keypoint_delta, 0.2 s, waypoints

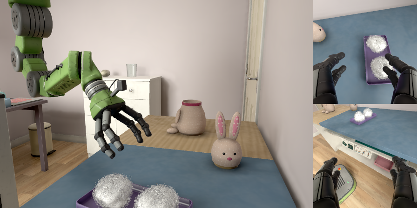R -555 253 290, 77 58 28, 31 5 -95, 126, tips 18 -74 147, 18 74 147, -18 74 147, -18 -74 147. L -68 203 548, 56 76 -35, -53 1 -85, 96, tips 18 56 147, 18 -56 147, -18 -56 147, -18 56 147. Base. Camera 334, 0 19 98, 100 1 0

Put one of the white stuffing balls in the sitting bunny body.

R500500500500500500500500500 L475522472485500492502501490t500500500i500500500m500500500r500500500 B500500500
